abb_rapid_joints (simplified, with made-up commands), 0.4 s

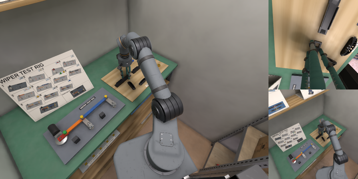R joints 28 -32 57 64 -19 69 -14, 674 -34 23, 0 0 -100, -1 -100 0, 44. Torso joints 745. Camera 10 143 732, 57 -21 -79, -35 -94 0
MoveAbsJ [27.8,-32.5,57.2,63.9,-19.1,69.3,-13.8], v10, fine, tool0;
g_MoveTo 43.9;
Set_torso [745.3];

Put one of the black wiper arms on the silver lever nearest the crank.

MoveAbsJ [27.7,-32.3,56.4,64.1,-19.4,70.1,-14.0], v20, fine, tool0;
g_MoveTo 34.4;
